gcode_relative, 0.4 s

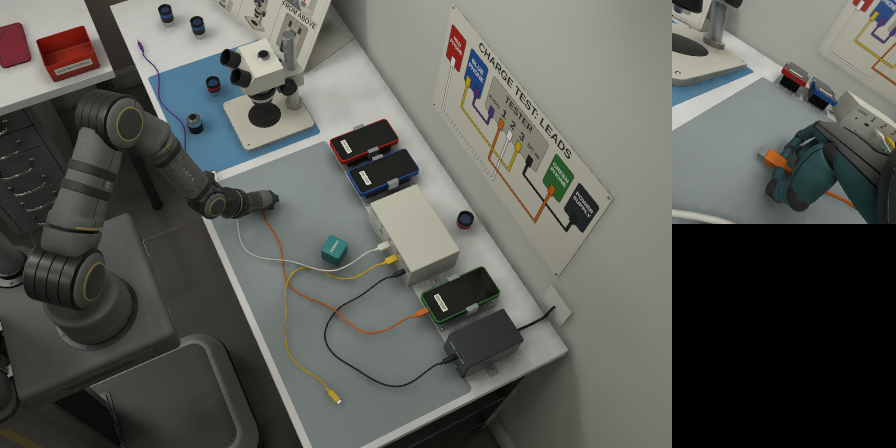R 446 191 -2, 7 24 -97, 99 -16 4, 5, tips 15 26 90, 16 50 92, 5 37 53. Base. Camera 260 -598 1300, 22 45 -87, 90 -43 0

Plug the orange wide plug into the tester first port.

G91 G1 X7.4 Y-17.6 Z48.2 A0.0 B0.0 C0.0 S0.0
